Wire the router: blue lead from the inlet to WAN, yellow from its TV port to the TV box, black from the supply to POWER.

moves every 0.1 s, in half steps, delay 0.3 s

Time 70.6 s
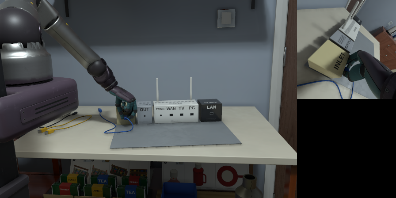C513 R473583537494600504600506502010t512535624i524560625m505560625r490543556l478541551e401466491

R505502486
R505502488500500496500m500499500
Rt502498500i500499500r500499502l500499502
Rm501499500r500498506l501498505
Rt502499500r500499505l500499504
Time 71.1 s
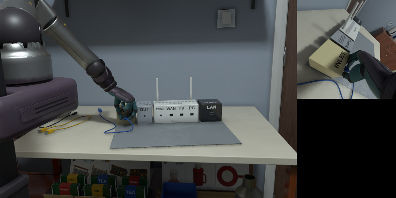C513 R473583536495600506600504503018t512531624i524564625m505565626r490543556l478541551e400467491

Rt502500500i499500500m501500500r500499503
Rr500500502l500500502
Rt501505500i500496500m501495500r500499505l501499504
Ri500496500l501499504
Ri500496500m500494500
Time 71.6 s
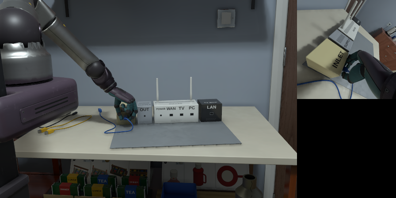C513 R473583535496600505600504502019t515530624i524563625m506563625r490541561l478540556e399467491

Rt500499500i500497500m500499499
Rt501513496i499494498m499493497r500500499l500500499
Rt503527489i498488495m499488493r500500497l500500497
Rt505536483i497484493m499483491l501500497
Rr500500497
